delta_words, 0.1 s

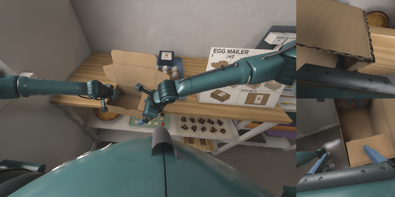R -23 436 285, -42 88 22, 24 -12 96, 110. L -195 487 433, 12 82 56, -97 -1 22, 9. Base. Head 6 50. Camera 1356, 0 77 64, 100 0 0

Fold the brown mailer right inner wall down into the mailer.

R left 6 down 13 away 2 tipnear 4 cw 1 tipright 10 L right 1 down 7 near 1 tipaway 0 close 9 B500500500
